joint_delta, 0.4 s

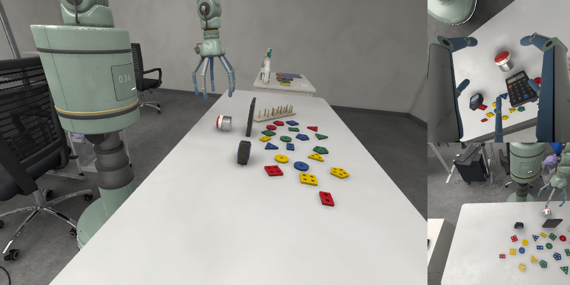R joints -16 14 -13 29 47 7 -13, 439 150 162, 12 -1 -99, 99 7 12, 143, tips 0 -77 192, 74 -24 192, 46 63 192, -46 63 192, -74 -24 192. Torso joints 239. Camera 638 -682 365, -21 87 -45, 97 25 4

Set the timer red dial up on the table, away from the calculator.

R491502501500517497528481t500508500i485505500m491488500r509488500l515505500
